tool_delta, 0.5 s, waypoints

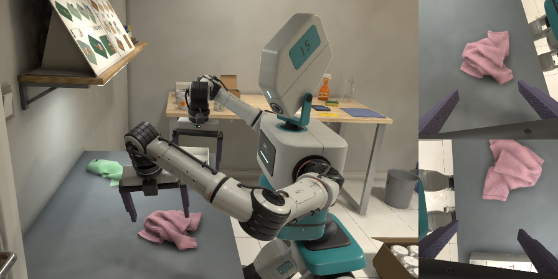R -18 484 1095, 0 100 0, -100 0 7, 128. L -103 501 822, 11 93 36, 99 -13 3, 128. Base. Camera 632, 2 33 94, 100 -5 0

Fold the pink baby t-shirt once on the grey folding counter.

R500500500500500500500 L529449476505458556500
